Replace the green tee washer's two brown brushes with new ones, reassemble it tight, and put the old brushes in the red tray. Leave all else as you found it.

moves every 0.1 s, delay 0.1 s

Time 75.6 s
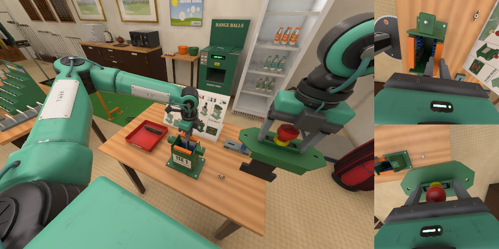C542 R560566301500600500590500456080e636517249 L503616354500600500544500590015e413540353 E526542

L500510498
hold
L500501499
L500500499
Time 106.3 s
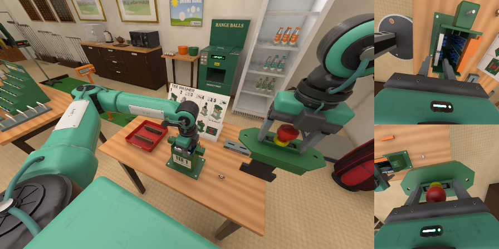C542 R560566301500600500590500456080e637517249 L501618336500600500544500590034e410562354 E526542

L511484530e508492503
L515493544e511494504
L517499551
L518501554
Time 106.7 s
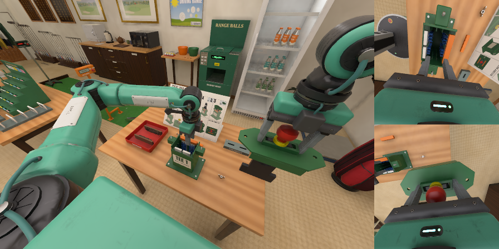C542 R560567302500600500590500456080e637518249 L505611348500600499544500590034e413558356 E526542

L518506553
L517515550
L515528542
L511541532
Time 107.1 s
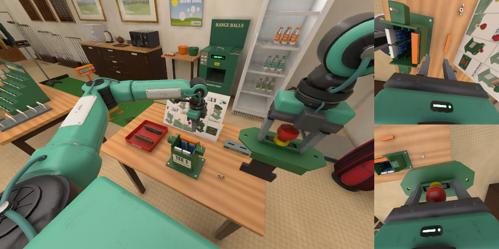C542 R560566301500600500590500456080e636517249 L513613370500600499544501590034e421560358 E526542

L507551520e513521502
L503556509e511522501
L501552502
L500544498
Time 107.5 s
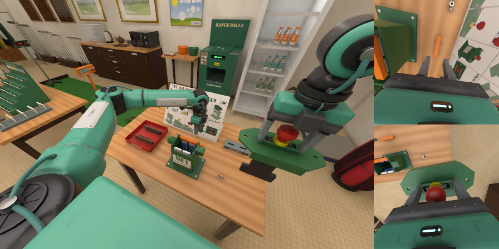C542 R560566301500600500590500456080e636517249 L516633380500600499544501590034e426568359 E526542

L500527498
L500512498
hold
hold
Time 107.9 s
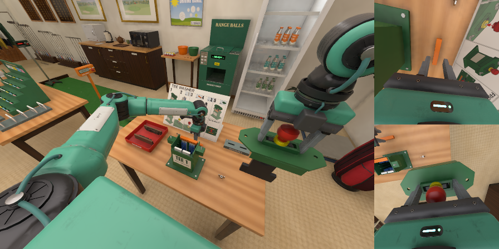C542 R560566301500600500590500456080e636517248 L516646380500600499544501590034e427574358 E526542

hold
hold
L499508499
L499517499
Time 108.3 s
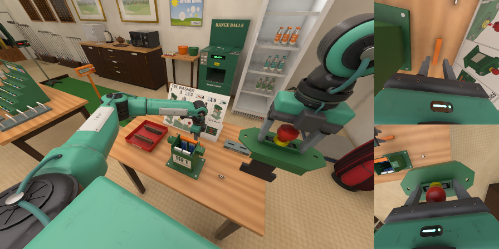C542 R560566301500600500590500456080e636517249 L516646380500600500544500590034e427574358 E526542

L499521499501500500500
L499519499
L499518499
L499515499
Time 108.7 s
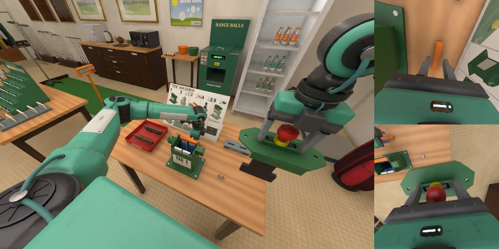C542 R560566301500600500590500456080e636517249 L516655380500600500544500590034e428577358 E526542

L500509499
hold
L500499499
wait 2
L500499499500500500466
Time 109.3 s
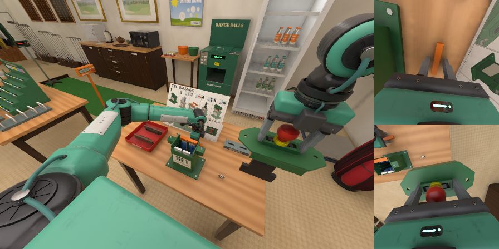C542 R560566301500600500590500456080e636517249 L516658380500600500544500590034e429579357 E526542

hold
hold
hold
L499490499
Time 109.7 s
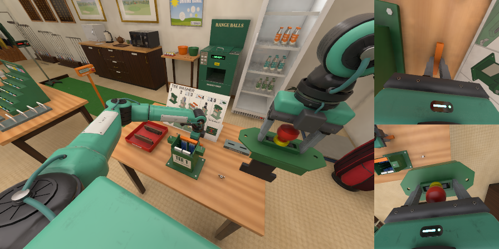C542 R560566301500600500590500456080e636517249 L516658380500600500544500590015e429579357 E526542

L499475499
L500459499
L500450499
L500445499
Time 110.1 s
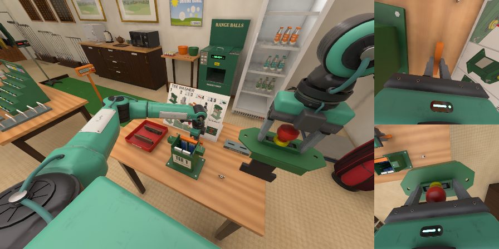C542 R560566301500600500590500456080e636517248 L516649380500600500543500590015e427576358 E526542

L499444498
L497445494e495473501
L494447488
L489453477
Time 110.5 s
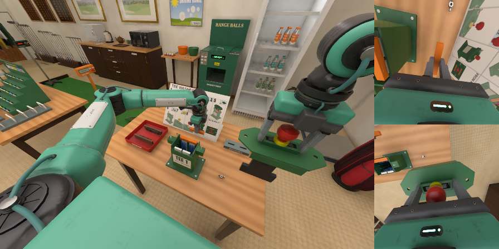C542 R560566301500600500590500456080e636517249 L515626379501600501544499590015e425565358 E526542

L484462466
L479473458
L476485452
L476494449
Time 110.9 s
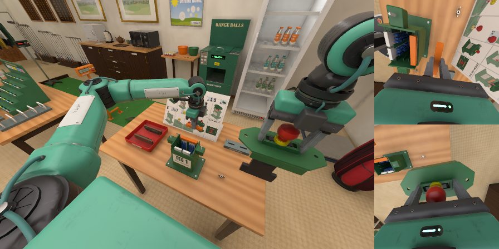C542 R560566301500600500590500456080e636517249 L509610367501600501544499590015e417558357 E526542

L476499448
L478502452e481501493
L480504458e484500493
L486509470499500500500e488501495
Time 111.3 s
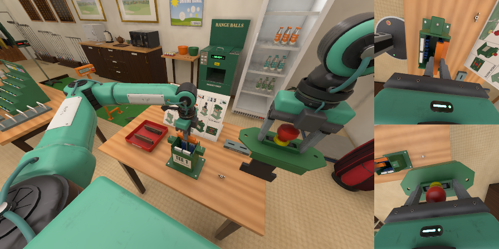C542 R560567301500600500590500456080e637517249 L499610347500600501544499590015e407559353 E526542

L492517482e495509498
L498515492
hold
hold
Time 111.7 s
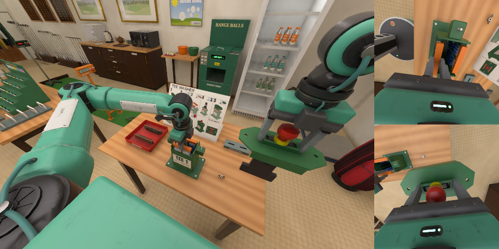C542 R560566302500600500590500456080e637517249 L496615339500600500544499590015e404560352 E526542

hold
hold
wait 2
L500504499
L500509498
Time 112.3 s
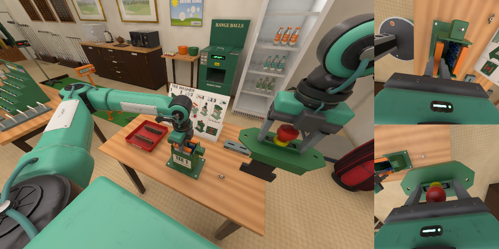C542 R560566302500600500590500456080e637517249 L496615339500600500544500590015e404560352 E526542

L500511498
L500510498
hold
L500501499
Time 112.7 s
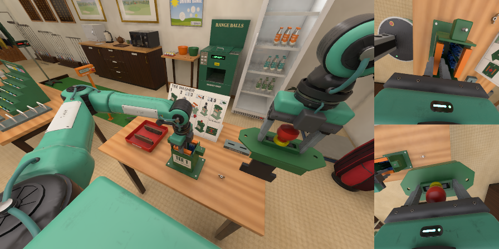C542 R560566302500600500590500456080e637517249 L496620339500600500544500590015e404562352 E526542

hold
hold
L500501499500500500531
hold
hold
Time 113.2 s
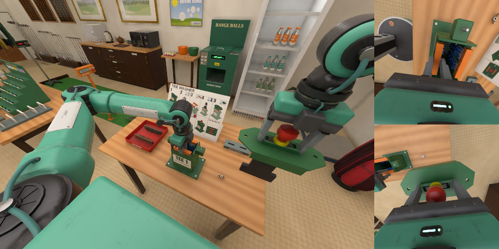C542 R560566302500600500590500456080e637517249 L496620339500600500544500590030e404563352 E526542

hold
L500491498
L500477499
L499466503500501500500
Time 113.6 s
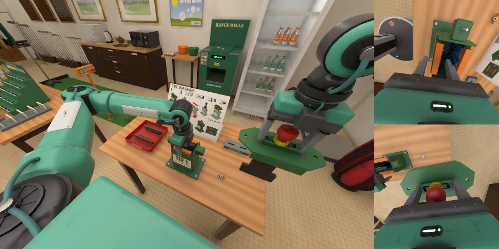C542 R560566302500600500590500456080e637517249 L496618338500600500544500590046e404562352 E526542

L497464509500504500500
L493471520500509500500
L489484534500516500500e489494494
R493498503 L486495544500520500500e487497493
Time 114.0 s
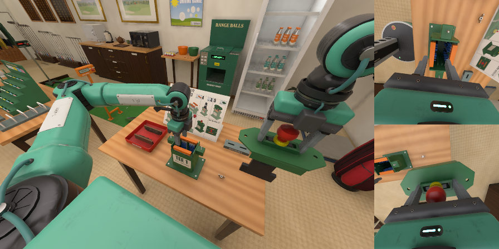C542 R560566302500600500590500456080e636517249 L494605345501600500552500585046e402557351 E526542

R481498512 L484499549500522500500
R469498521 L483499550500523500500
R459498527 L483499550501523500500
R455498530e462492539 L484500549501525500500
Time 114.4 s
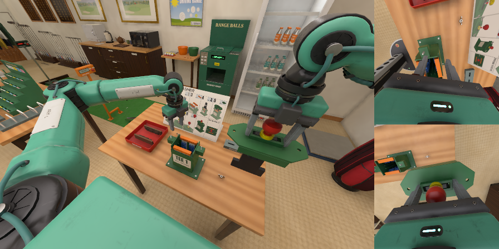C542 R551566308500600500590500456080e631516256 L487605365501600499576500565046e397557348 E526542

R454498530e459493538 L485499547501529500500
R455498529e458495535 L486499545501534500500
R456498529e457498534 L487499543501539500500
R456498530e456500531 L487499541501542500500
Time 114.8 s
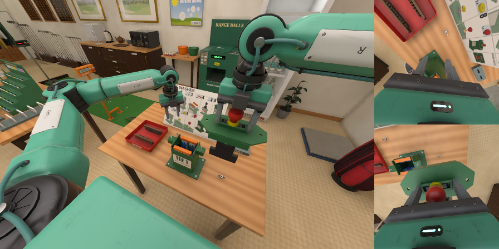C542 R532566321500600499590500456080e615513272 L481605385501600499597499526046e396557348 E526542

R455498530e454501529 L487498541501543500500
R455499530e452503527 L489499537501540500500
R455498530e451504525 L492499529501533500500
R459499528e453506521 L495499518501521501500
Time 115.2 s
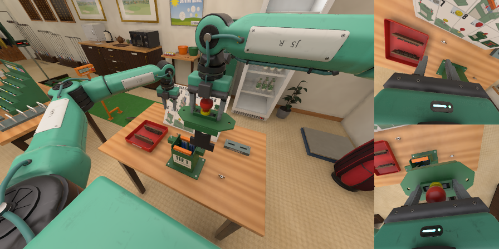C542 R514567334500600499590499456080e596513284 L476605402501600499595499469046e399558349 E526542

R465500524e457506517 L498498507501510501500
R477505516502500502500 L500498500
R491512507503500505500
R502517500503500506500
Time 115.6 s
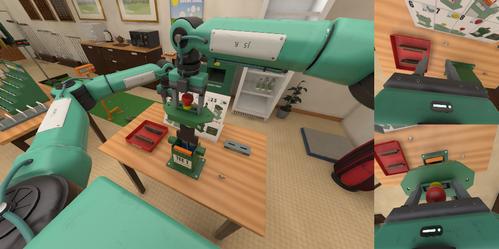C542 R501569344499600501590502456080e580515291 L475605405500600500590500456046e402558350 E526542

R505517498502500504500
R503513498
R500507498
R501501498
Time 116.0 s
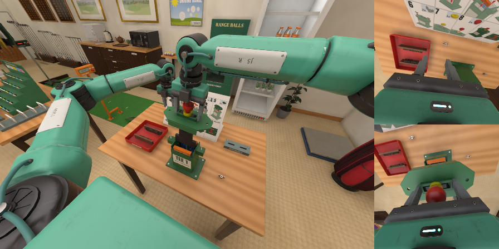C542 R501576344494600503590507456080e584520292 L475605405500600500590500456046e401558350 E526542

R504499496
R506499496
R503502497
R497505500499500498500
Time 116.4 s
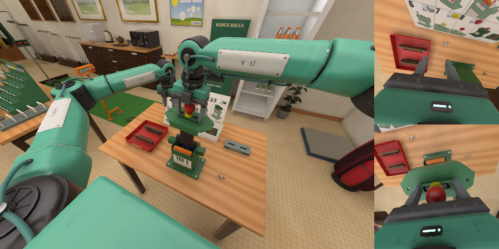C542 R503577343494600503590507456080e585520292 L475605405500600500590500456046e401558350 E526542

R491508503497500495500
R490506503497500494500
R494502501
hold
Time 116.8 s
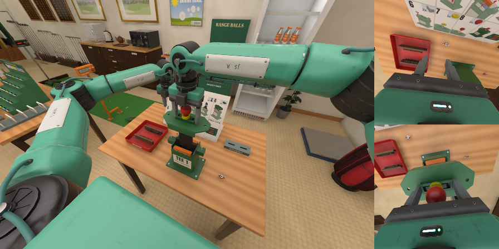C542 R500581345500600499590500456080e579521294 L475605405500600500590500456046e401558349 E526542

hold
hold
R500497498
hold
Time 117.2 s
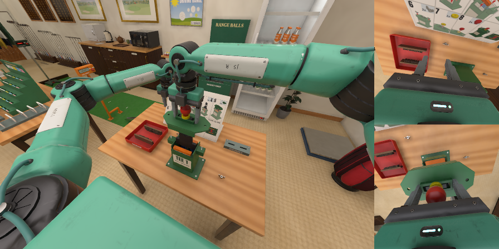C542 R500581345500600500590500456080e578521294 L475605405500600500590500456046e401558350 E526542

R499497498
hold
hold
hold
R500510498
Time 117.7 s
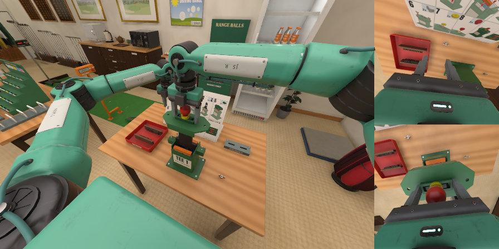C542 R499581345500600500590500456080e578521294 L475605405500600500590500456046e401558350 E526542

R500524499
R501537499e500518507
R501541499e500519507
R501543498e500521507
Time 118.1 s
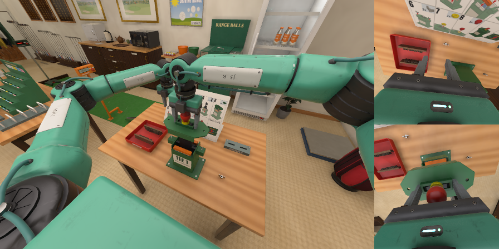C542 R499590345500600500590500456080e579525296 L475605405500600500590500456046e401558350 E526542

R501541498e499522507
R501532498e498518506
R500522498
R500514498
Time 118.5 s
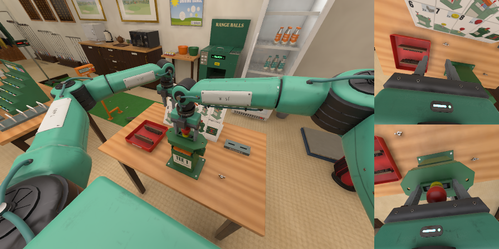C542 R499607345500600500590500456080e579533298 L475605405500600500590500456046e401558350 E526542

R500511498
R501505499
hold
hold
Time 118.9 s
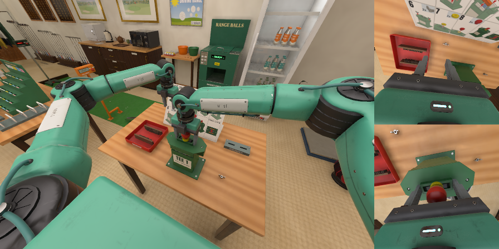C542 R499613345500600500590500456080e579536299 L475605405500600500590500456046e401558350 E526542

R500497498
R500498498
R500503498
R501508498
R501506498
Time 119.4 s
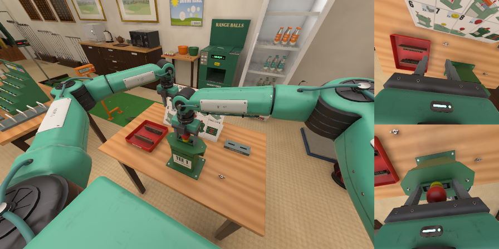C542 R499615345500600500590500456080e579537300 L475605405500600500590500456046e401558350 E526542

hold
hold
R500500499500500500514
hold
hold
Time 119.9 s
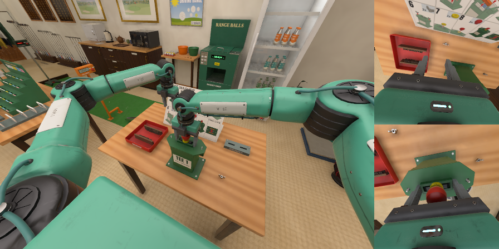C542 R499616345500600500590500456085e579538300 L475605405500600500590500456046e401558350 E526542

hold
R501496498
R501483498
R501469498
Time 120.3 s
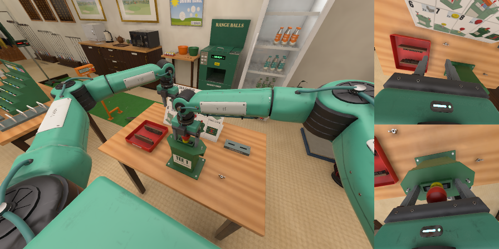C542 R499615345500600500590500456094e579538300 L475605405500600500590500456046e401558350 E526542

R501458498
R503456496
R512467492
R524481487
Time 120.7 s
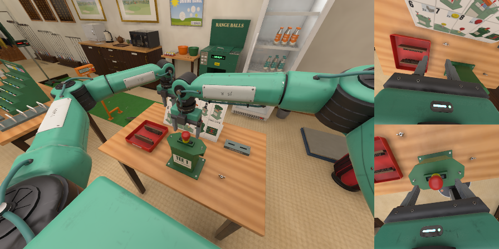C542 R500599344500600500590500456094e580531298 L475605405500600500590500456046e401558350 E526542

R537492481e535490486
R546496478
R550499475
R550501475500500500500
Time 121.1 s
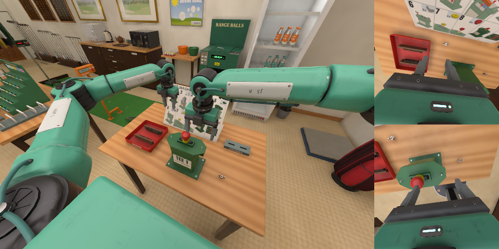C542 R516596337500600500590500456094e594526291 L475605405500600500590500456046e401558350 E526542

R549505475
R547511477e542504475 L501500499
R542523479 L506510496
R535534483 L511522493
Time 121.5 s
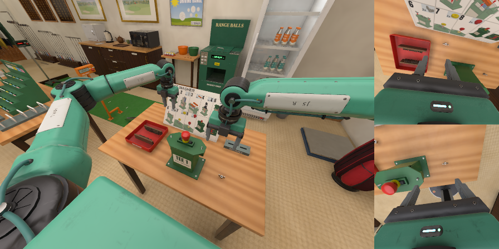C542 R536599327499600500590501456094e613526281 L475605405500600500590500456046e401558350 E526542

R524544488 L516534490
R514550493 L518540490
R506553496e501527508 L518544489
R502553498e498528510 L516545490
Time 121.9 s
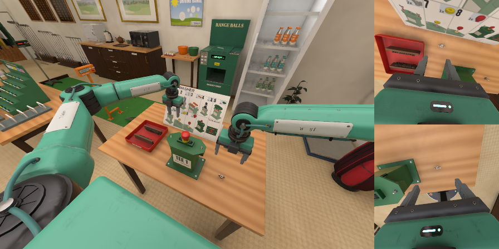C542 R544619323499600500590500456094e621535277 L482620402500600500590500456046e403563351 E526542

R500553499e494529512 L513545492
R500552499 L509545494
R501543499 L505538496
R501532499 L502528497500500499500
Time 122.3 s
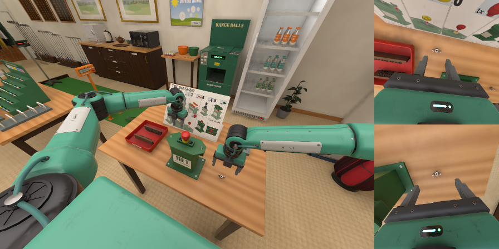C542 R544641323500600499590500456094e620547282 L487640399500600500590500456046e407570352 E526542

R500517499 L500514498
hold
L500498499
hold
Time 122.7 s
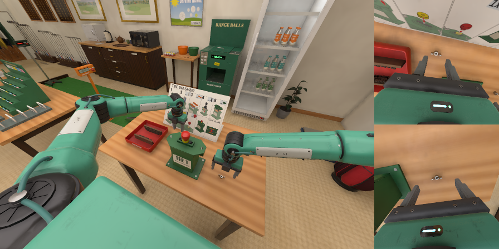C542 R544647323500600500590500456094e619552283 L487646399501600500590499456046e408573352 E526542

hold
hold
hold
R501499499
L501498499
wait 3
R501508499500501500460 L500507498
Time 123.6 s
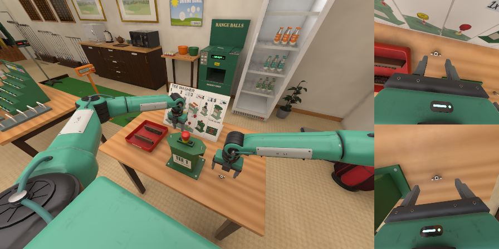C542 R544647323500600500590500456094e619552283 L487646399501600500590499456046e408573352 E526542

R501517499500502500460 L499515499500501500500
R501522499500501500464 L499520499e505506501
R501520499 L500519499
R500518498 L500518498
